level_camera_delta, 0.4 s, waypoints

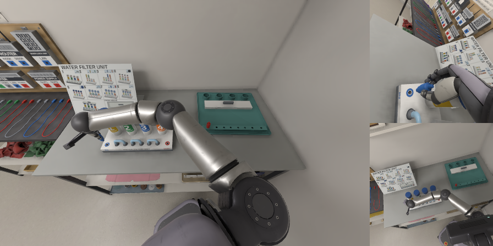R -409 495 313, 0 100 0, -72 0 69, 15, tips 12 24 104, 20 51 105, 5 53 105, -8 36 47. Base. Head -31 52. Camera 613, 0 78 62, 100 0 0

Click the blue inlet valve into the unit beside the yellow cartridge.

R500504499500500500485t501510497i499494498m500495498r500500500 B500500500
